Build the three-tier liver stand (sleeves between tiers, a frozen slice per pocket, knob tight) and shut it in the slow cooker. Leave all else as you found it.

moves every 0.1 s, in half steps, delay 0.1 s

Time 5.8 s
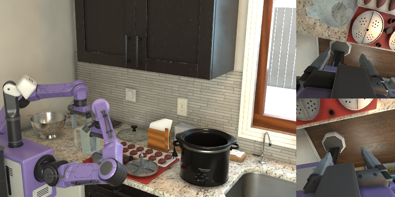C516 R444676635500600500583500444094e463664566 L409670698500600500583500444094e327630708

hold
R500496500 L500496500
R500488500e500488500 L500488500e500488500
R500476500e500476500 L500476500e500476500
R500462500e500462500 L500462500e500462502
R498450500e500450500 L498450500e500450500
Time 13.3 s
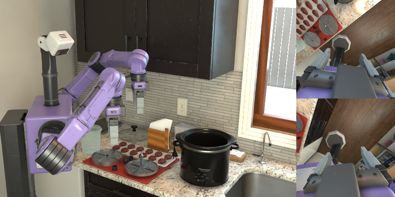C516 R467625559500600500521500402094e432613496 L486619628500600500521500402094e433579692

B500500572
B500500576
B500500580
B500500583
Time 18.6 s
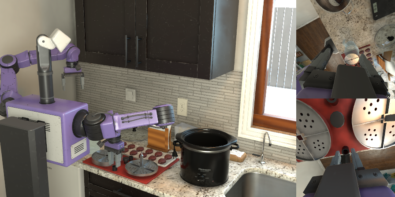C516 R455710669500600500581500442035e514623618 L391629749500600500592500538094e314588718

hold
R500510500
hold
R500502500500500500486
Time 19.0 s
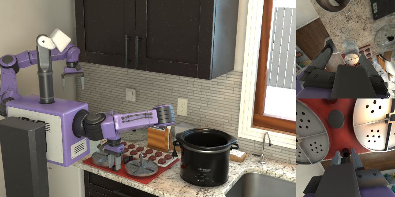C516 R455713669501600500581499442035e514624619 L391629749500600500592500538094e314588718

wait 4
R500500500500500500495
hold
hold
R500486500
R504468500
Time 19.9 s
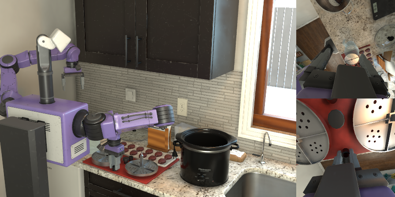C516 R455712669501600500581499442025e514624619 L391629749500600500592500538094e314588718

R520440499e506484454
R540418498e506484428
R570410494
R594412493500498500500
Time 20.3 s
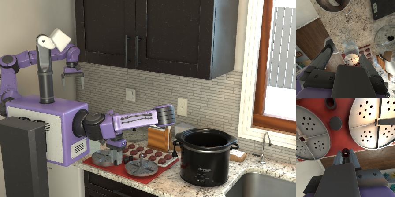C516 R460701669500600500581500442025e515622609 L391629749500600500592500538094e314587718

R612418492
R618422492
R618426492498498500500
R610434492498498500500
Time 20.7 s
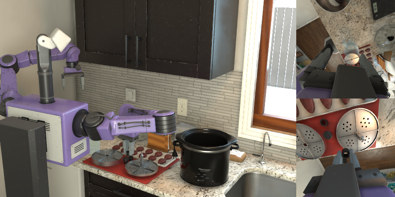C516 R478689668500600501582500442025e513624592 L391629749500600500592500538094e314587718

R586460494
R558486497
R532502498
hold
